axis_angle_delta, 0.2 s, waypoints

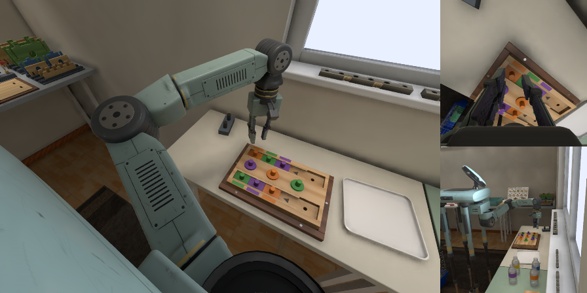R 657 168 111, -4 -4 -100, 65 -76 0, 30. Base. Camera 223 43 514, 58 37 -73, 54 -84 0

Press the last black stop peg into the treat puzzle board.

position: 3.4 9.1 0.0; rotation: 0.14 -0.10 0.98 12.2
base: 0.0 0.0 0.0
